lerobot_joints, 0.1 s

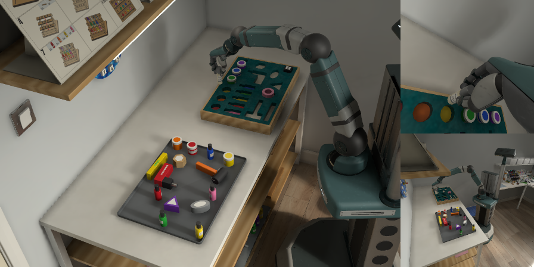R joints 47 26 85 33 1, 508 -456 141, 0 1 -100, 68 -74 -1, 15, tips 15 31 124, 21 60 125, 4 60 126. Torso joints 470. Base. Camera 482 1290 1338, 5 -75 -66, -100 -2 -6
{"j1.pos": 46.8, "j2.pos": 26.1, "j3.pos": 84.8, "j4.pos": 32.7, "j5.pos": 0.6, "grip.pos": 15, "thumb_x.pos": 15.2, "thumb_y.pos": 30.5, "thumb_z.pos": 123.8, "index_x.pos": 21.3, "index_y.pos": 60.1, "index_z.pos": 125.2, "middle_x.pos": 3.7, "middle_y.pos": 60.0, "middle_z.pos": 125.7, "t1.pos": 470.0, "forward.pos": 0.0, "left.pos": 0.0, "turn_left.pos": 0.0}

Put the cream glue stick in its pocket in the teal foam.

{"j1.pos": 51.9, "j2.pos": 29.3, "j3.pos": 79.6, "j4.pos": 34.3, "j5.pos": 0.5, "grip.pos": 0, "thumb_x.pos": 15.4, "thumb_y.pos": 39.1, "thumb_z.pos": 121.7, "index_x.pos": 20.9, "index_y.pos": 54.6, "index_z.pos": 123.4, "middle_x.pos": 4.1, "middle_y.pos": 56.9, "middle_z.pos": 123.5, "t1.pos": 470.0, "forward.pos": 0.2, "left.pos": 0.0, "turn_left.pos": 0.0}
